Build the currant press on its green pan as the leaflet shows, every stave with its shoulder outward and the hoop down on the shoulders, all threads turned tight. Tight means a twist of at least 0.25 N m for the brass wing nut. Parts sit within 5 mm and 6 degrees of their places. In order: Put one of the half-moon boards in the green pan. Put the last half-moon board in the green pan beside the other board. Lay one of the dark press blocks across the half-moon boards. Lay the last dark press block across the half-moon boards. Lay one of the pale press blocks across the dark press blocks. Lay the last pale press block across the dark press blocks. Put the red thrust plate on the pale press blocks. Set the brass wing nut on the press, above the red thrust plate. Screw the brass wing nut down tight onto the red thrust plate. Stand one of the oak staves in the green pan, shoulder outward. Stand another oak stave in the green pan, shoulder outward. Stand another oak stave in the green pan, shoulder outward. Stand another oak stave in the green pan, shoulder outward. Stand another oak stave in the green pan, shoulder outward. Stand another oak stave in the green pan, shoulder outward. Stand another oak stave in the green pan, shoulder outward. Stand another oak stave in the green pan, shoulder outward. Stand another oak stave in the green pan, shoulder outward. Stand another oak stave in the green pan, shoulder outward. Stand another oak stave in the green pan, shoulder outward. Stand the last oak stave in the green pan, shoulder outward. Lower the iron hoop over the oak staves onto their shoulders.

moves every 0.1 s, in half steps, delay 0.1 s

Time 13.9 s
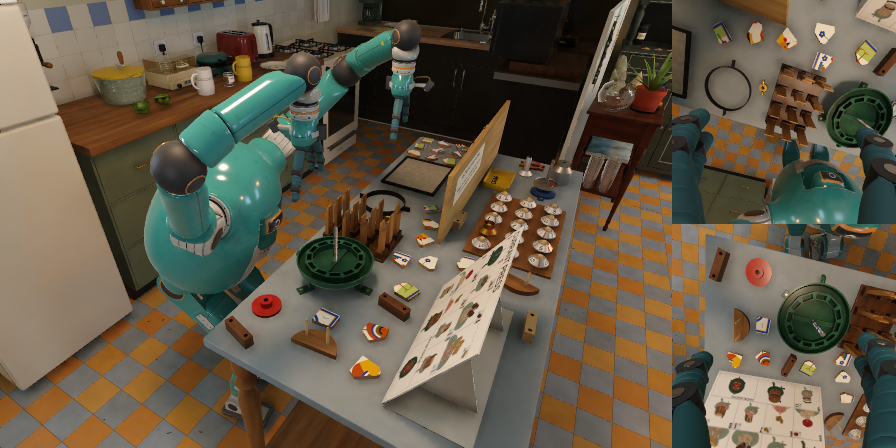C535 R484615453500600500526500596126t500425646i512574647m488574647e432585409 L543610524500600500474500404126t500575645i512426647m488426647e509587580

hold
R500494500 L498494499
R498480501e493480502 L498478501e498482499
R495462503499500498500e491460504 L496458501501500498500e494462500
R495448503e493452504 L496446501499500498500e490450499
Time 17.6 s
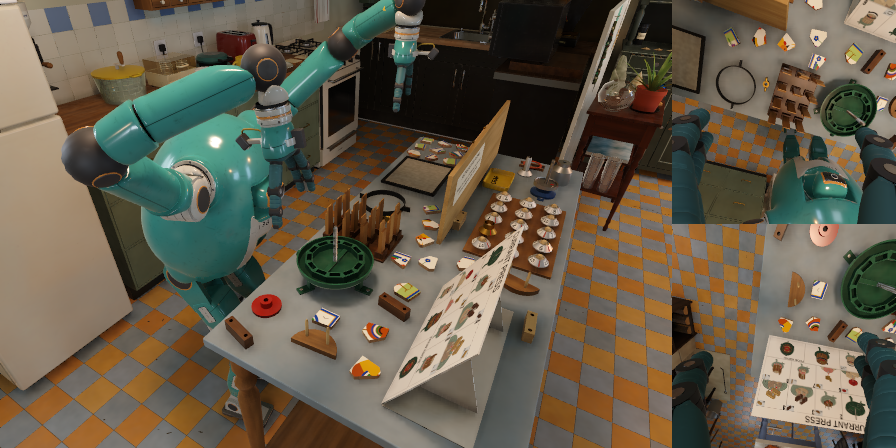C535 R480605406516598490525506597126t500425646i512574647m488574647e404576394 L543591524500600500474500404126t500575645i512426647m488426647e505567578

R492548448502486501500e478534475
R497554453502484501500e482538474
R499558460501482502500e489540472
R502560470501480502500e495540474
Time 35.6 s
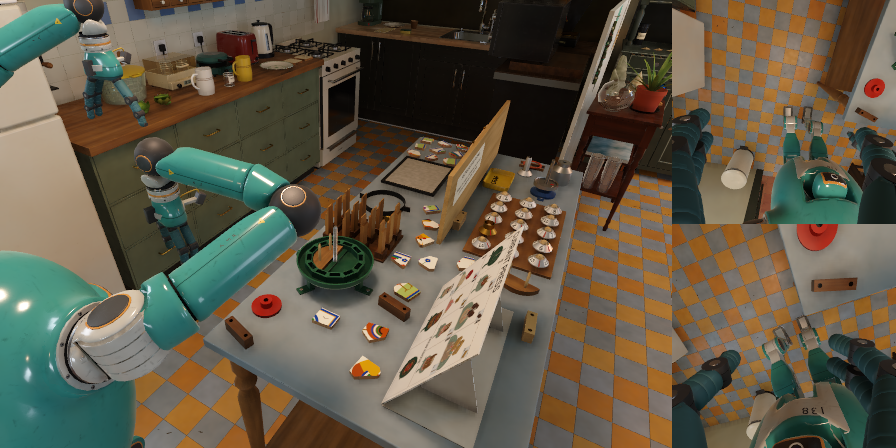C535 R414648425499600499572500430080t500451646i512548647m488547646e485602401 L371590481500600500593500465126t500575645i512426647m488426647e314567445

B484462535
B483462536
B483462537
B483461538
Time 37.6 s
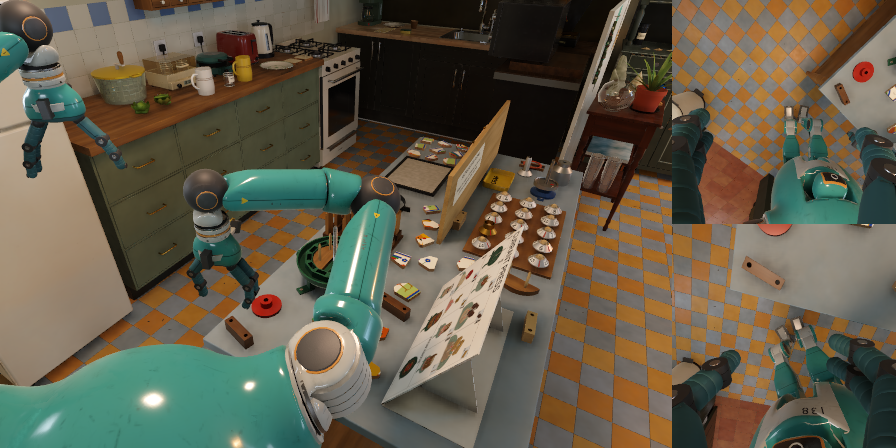C535 R448648394500600499598500480080t500451646i512548647m488547646e521602412 L382590417500600500598500521126t500575645i512426647m488426647e353567356

B485465533
R500500500 B485467532
B486468531
B487469530
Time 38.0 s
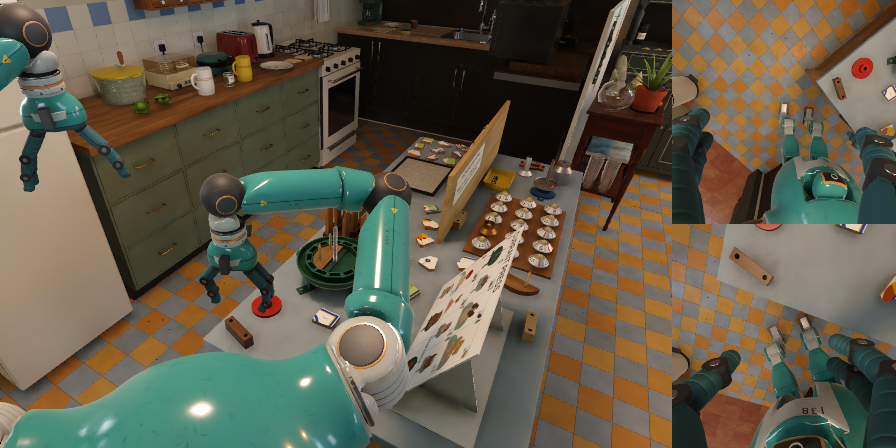C535 R455648391500600499599500489080t500451646i512548647m488547646e525602415 L387590408500600500596500530126t500575645i512426647m488426647e362567347

B487470528
B487471527
B488473526
B489475524
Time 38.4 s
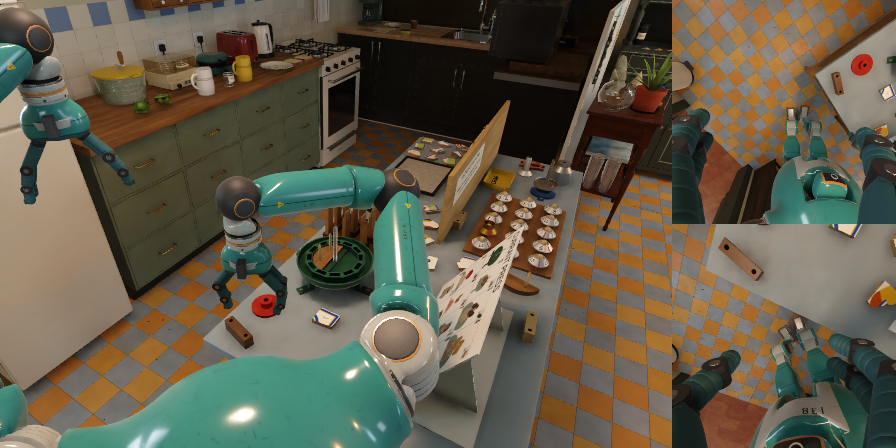C535 R462648388500600499600500499080t500451646i512548647m488547646e530602419 L393590399500600500592500539126t500575645i512426647m488426647e375567334

B490476522
B490478521
B491480520
B492482518
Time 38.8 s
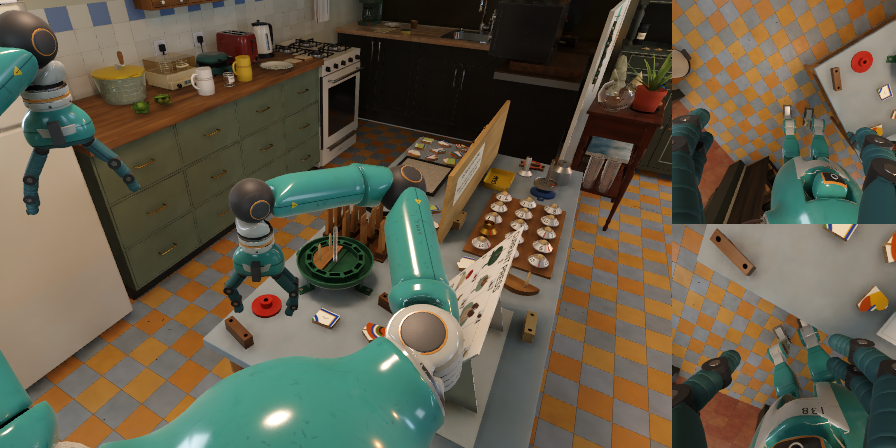C535 R467648387500600499600500505080t500451646i512548647m488547646e533602422 L397590394500600500590500544126t500575645i512426647m488426647e382567329

B492483516
B493485514
B494487512
B495489510
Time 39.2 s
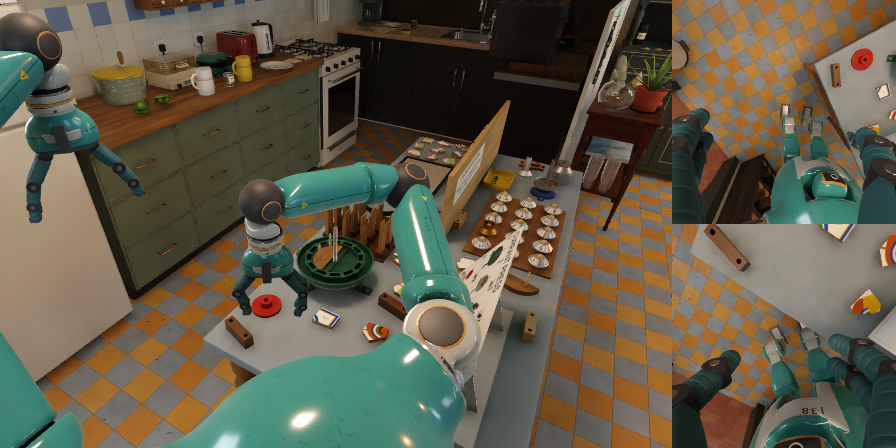C535 R471648386500600499600500510080t500451646i512548647m488547646e535602424 L401590389500600500587500549126t500575645i512426647m488426647e389567324

B496491509
B497493507
B498495505
B498497503
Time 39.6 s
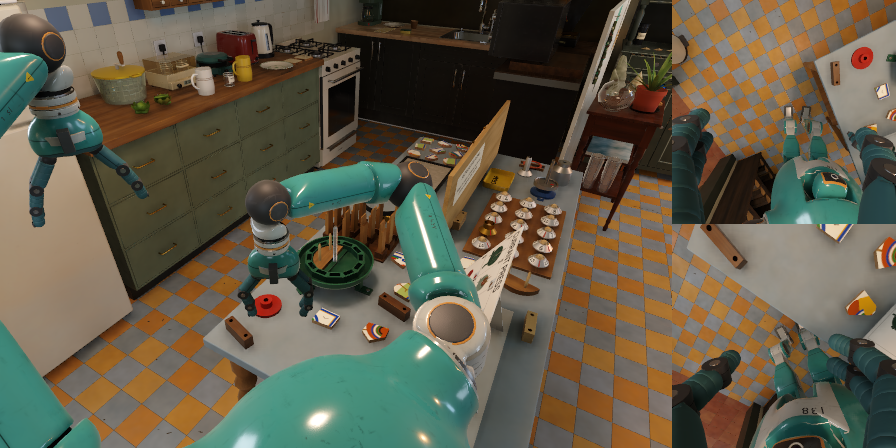C535 R474648386500600499599500513080t500451646i512548647m488547646e536602426 L403590387500600500586500551126t500575645i512426647m488426647e394567321

hold
hold
hold
hold
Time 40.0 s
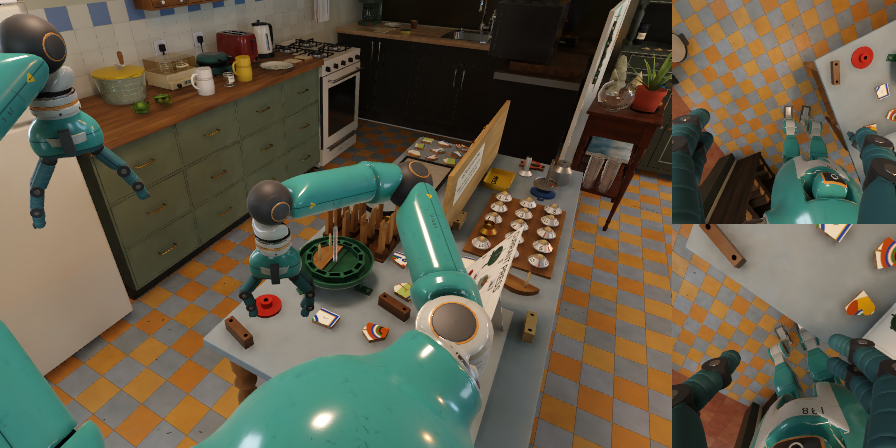C535 R474648386500600499599500513080t500451646i512548647m488547646e536602426 L404590386500600500586500551126t500575645i512426647m488426647e394567321

hold
hold
hold
R502500501
R509496505500502500500
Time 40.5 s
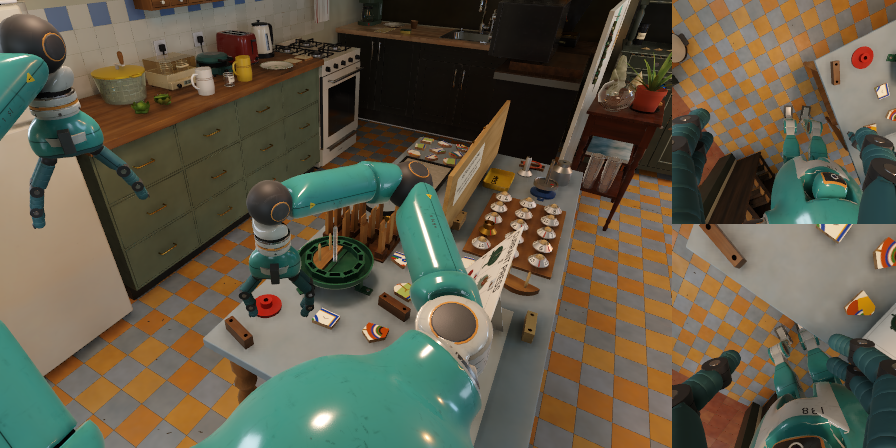C535 R474648386500600499599500513080t500451646i512548647m488547646e536602426 L404590386500600500586500551126t500575645i512426647m488426647e394567321

R522492510500504500500
R543484523500508500500
R563478533500514500500
R582472542500518500500
